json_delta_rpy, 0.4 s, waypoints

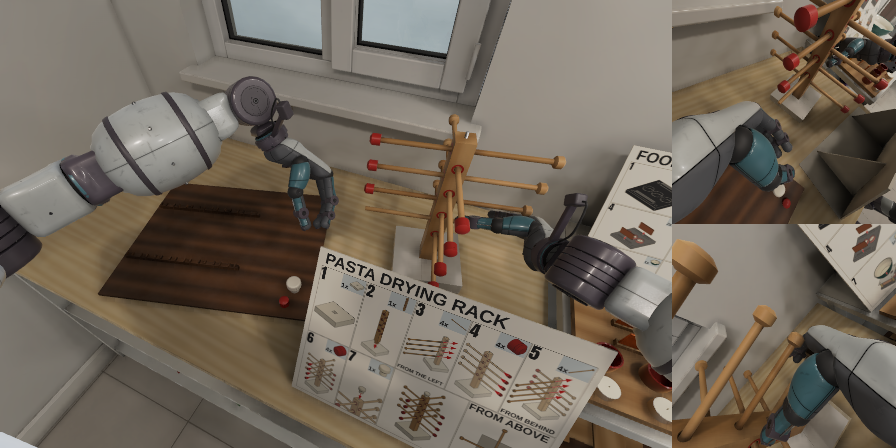R 740 -138 166, 45 81 -38, 67 -59 -46, 119, tips 22 -13 152, 30 130 154, 6 130 155. L 614 197 192, -66 -27 -71, -72 51 48, 22, tips 22 -37 153, 34 -79 155, 9 -79 154. Base. Head 17 48. Camera 190 22 684, 64 19 -74, 29 -96 0

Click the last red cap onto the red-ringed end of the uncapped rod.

{"right": {"position": {"x": 0.1, "y": 0.0, "z": 0.0}, "thumb": {"thumb_x": 0.3, "thumb_y": 0.0, "thumb_z": 0.1}, "index": {"index_x": -0.1, "index_y": 0.2, "index_z": 0.2}, "middle": {"middle_x": 0.1, "middle_y": -0.3, "middle_z": -0.2}}, "left": {"position": {"x": -31.5, "y": 10.1, "z": -24.7}, "rotation": {"roll": 5.0, "pitch": -13.8, "yaw": -24.4}, "thumb": {"thumb_x": 0.0, "thumb_y": -0.1, "thumb_z": 0.0}, "index": {"index_x": 0.0, "index_y": 0.2, "index_z": -0.5}, "middle": {"middle_x": 0.2, "middle_y": 0.7, "middle_z": 0.1}}, "base": {"forward": 0.0, "left": -0.1, "turn_left": 0.0}}
